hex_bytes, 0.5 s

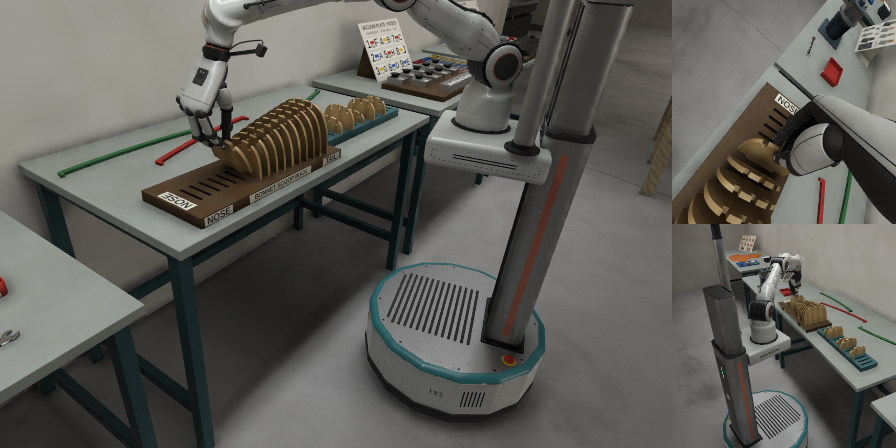R -268 433 1122, 15 93 32, -54 35 -76, 2, tips 23 55 176, 33 79 178, 8 78 178, -14 61 80, -31 59 72. Base. Camera 1381, 3 51 86, 100 -6 0

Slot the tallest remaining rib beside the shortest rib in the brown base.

8008237FD8807F4807FF6800800800800800800800800800800800800800800800800800800
